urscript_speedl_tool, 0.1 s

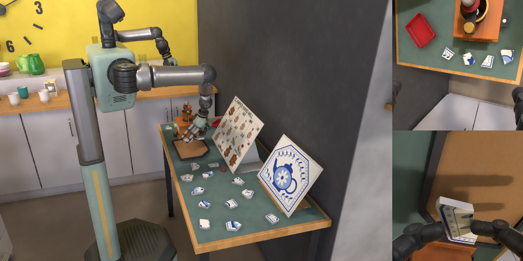R -12 841 1642, -20 97 11, -76 -8 -65, 26, tips 0 -23 129, 23 104 128, 0 21 131, -23 103 128. L -139 579 1943, 34 94 -8, -92 32 -23, 126, tips 0 76 145, 23 -103 129, 0 -74 147, -23 -103 129. Base. Camera 903, -1 44 90, 100 3 0

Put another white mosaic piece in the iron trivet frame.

speedl(in_tool([-0.089, -0.071, 0.068, -0.05, -0.28, -0.82]), a=5) # right
rq_move(232) # right
set_thumb([0.000, 0.000, 0.000]) # right
set_index([0.000, 0.000, 0.000]) # right
set_middle([0.000, 0.000, 0.000]) # right
set_ring([0.000, 0.000, 0.000]) # right
speedl(in_tool([0.000, 0.000, 0.000, 0.00, 0.00, 0.00]), a=5) # left
rq_move(0) # left
set_thumb([0.000, 0.000, 0.000]) # left
set_index([0.000, 0.000, 0.000]) # left
set_middle([0.000, 0.000, 0.000]) # left
set_ring([0.000, 0.000, 0.000]) # left
set_base([0.000, 0.000, 0.00])
